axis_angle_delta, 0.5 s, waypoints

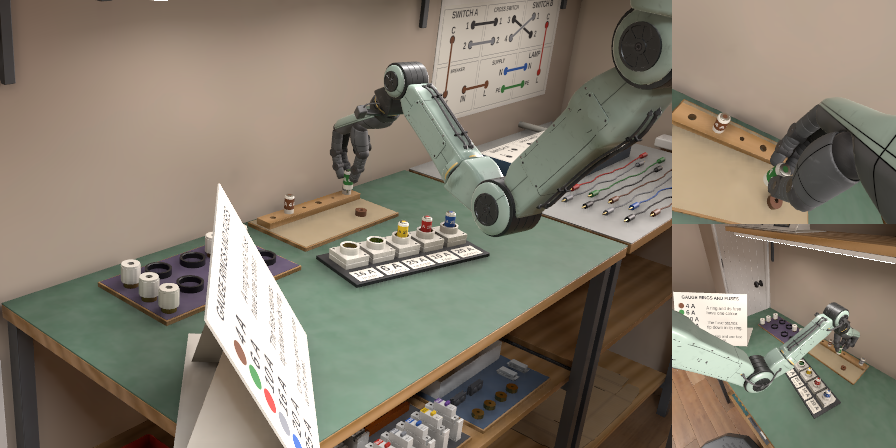R 703 -260 121, 1 -1 -100, 92 -39 1, 12, tips 19 40 149, 31 70 150, 8 71 150, -13 52 68. Base. Camera -129 1282 723, 45 -81 -38, -86 -51 8

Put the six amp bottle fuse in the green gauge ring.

position: -9.5 8.4 0.0; rotation: 0.46 0.88 0.13 0.8; gripper: 0.0; thumb: 0.2 1.3 -0.3; index: -0.1 -0.7 -0.2; middle: 0.0 -0.6 -0.2; ring: 0.0 0.0 0.0
base: 0.0 0.0 0.0
